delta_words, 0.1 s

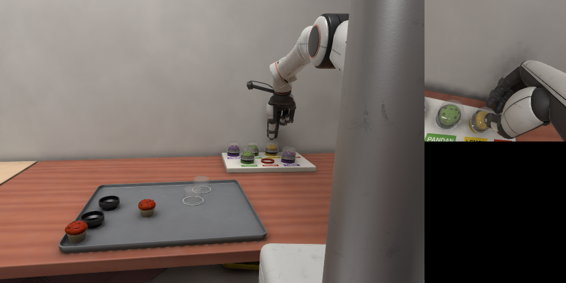R 246 235 1164, -4 100 8, 26 -7 96, 9, tips 22 52 176, 33 82 178, 9 81 177, -14 57 94, -30 56 84. Base. Camera 1143, 0 22 97, 100 0 0

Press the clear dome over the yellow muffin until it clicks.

R down 1 away 1 tipright 2 close 4t500505499i500497500m500498499r500500498l500500498 B500500500
